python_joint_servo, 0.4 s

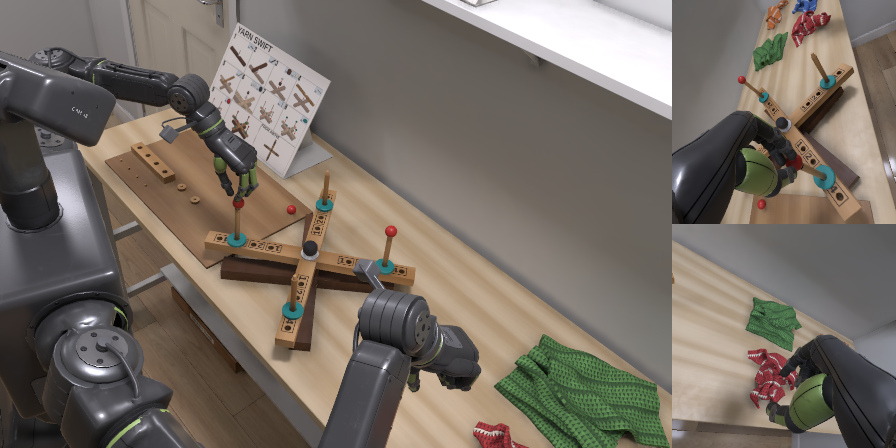R joints 69 72 -44 116 -109 89 -140, 460 -342 320, -1 0 -100, 100 -4 -1, 22, tips 15 21 124, 15 73 125, 7 44 74, -9 40 66, -21 39 59. L joints 74 82 -70 129 93 -58 -3, 376 247 227, 0 0 -100, -66 75 0, 6, tips 15 -36 124, 24 -57 126, 6 -57 125, -10 -40 66, -21 -39 59. Torso joints 451. Base. Camera 74 -659 1023, 39 63 -67, 89 -45 9
right.servo_j([1.208, 1.251, -0.762, 2.024, -1.906, 1.555, -2.452])
right.gripper.move(0.022)
right.move_thumb(0.015, 0.021, 0.124)
right.move_index(0.015, 0.073, 0.125)
right.move_middle(0.007, 0.044, 0.074)
right.move_ring(-0.009, 0.040, 0.066)
right.move_little(-0.021, 0.039, 0.059)
left.servo_j([1.285, 1.439, -1.214, 2.247, 1.620, -1.008, -0.058])
left.gripper.move(0.006)
left.move_thumb(0.015, -0.036, 0.124)
left.move_index(0.024, -0.057, 0.126)
left.move_middle(0.006, -0.057, 0.125)
left.move_ring(-0.010, -0.040, 0.066)
left.move_little(-0.021, -0.039, 0.059)
torso.move(0.451)
base.move(0.000, 0.000, 0.000)

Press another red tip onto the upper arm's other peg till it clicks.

right.move_thumb(0.016, 0.022, 0.124)
right.move_little(-0.022, 0.039, 0.059)
left.servo_j([1.266, 1.446, -1.225, 2.250, 1.605, -0.984, -0.064])
left.gripper.move(0.007)
left.move_middle(0.006, -0.059, 0.126)
left.move_ring(-0.010, -0.041, 0.065)
left.move_little(-0.021, -0.039, 0.060)
